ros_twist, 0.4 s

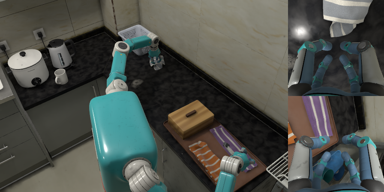R 546 -230 161, 66 39 -64, 66 -70 26, 36, tips 0 -25 123, 24 0 123, 0 25 123, -25 0 123. L 416 746 96, 10 13 -99, 71 69 16, 26, tips 0 20 122, 19 0 121, 0 -20 121, -19 0 121. Base. Camera -28 -786 1259, 15 71 -69, 96 -27 -7

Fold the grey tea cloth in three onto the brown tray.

right_twist: {linear: {x: 0.000, y: 0.000, z: 0.000}, angular: {x: 0.00, y: 0.00, z: 0.00}}
right_gripper: {position: 0.036}
right_thumb: {thumb_x: 0.000, thumb_y: 0.000, thumb_z: 0.000}
right_index: {index_x: 0.000, index_y: 0.000, index_z: 0.000}
right_middle: {middle_x: 0.000, middle_y: 0.000, middle_z: 0.000}
right_ring: {ring_x: 0.000, ring_y: 0.000, ring_z: 0.000}
left_twist: {linear: {x: 0.002, y: 0.037, z: -0.085}, angular: {x: -0.15, y: 0.10, z: 0.12}}
left_gripper: {position: 0.029}
left_thumb: {thumb_x: 0.000, thumb_y: 0.008, thumb_z: 0.005}
left_index: {index_x: 0.009, index_y: 0.000, index_z: 0.008}
left_middle: {middle_x: 0.000, middle_y: -0.009, middle_z: 0.008}
left_ring: {ring_x: -0.010, ring_y: 0.000, ring_z: 0.008}
cmd_vel: {linear: {x: 0.000, y: 0.000}, angular: {z: 0.000}}
